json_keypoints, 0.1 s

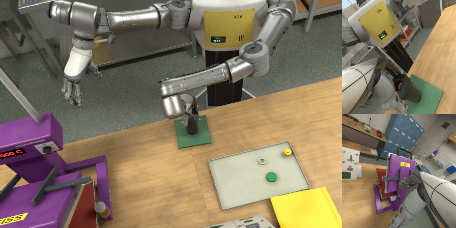R 629 -480 504, 0 0 -100, 87 -50 0, 104, tips 9 -10 133, 25 112 135, 7 113 135, -11 113 131. L 508 -180 145, 1 1 -100, 96 -27 1, 77, tips 11 -4 134, 26 -98 135, 6 -98 135, -11 -45 68. Camera 1267 -87 1321, -54 -12 -83, -4 99 -12
{"right": {"points": [629.3, -479.6, 624.2, 575.9, -448.7, 504.1, 683.0, -510.6, 504.3], "thumb": [8.8, -10.0, 133.1], "index": [24.9, 112.2, 134.9], "middle": [6.5, 112.7, 135.3], "ring": [-11.4, 113.1, 131.3]}, "left": {"points": [506.7, -180.6, 265.4, 554.6, -193.0, 145.7, 460.9, -166.3, 145.1], "thumb": [11.0, -4.1, 133.8], "index": [25.8, -97.5, 135.5], "middle": [6.4, -98.0, 135.4], "ring": [-10.9, -44.9, 67.6]}}

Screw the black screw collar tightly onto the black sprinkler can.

{"right": {"points": [629.4, -479.3, 624.4, 576.0, -448.5, 504.3, 683.1, -510.3, 504.4]}, "left": {"points": [508.1, -179.4, 265.4, 556.0, -172.6, 145.4, 460.3, -185.4, 145.3], "thumb": [11.3, -4.3, 133.9], "index": [25.8, -97.1, 135.5], "middle": [6.3, -96.9, 135.4], "ring": [-10.9, -44.2, 70.2]}}
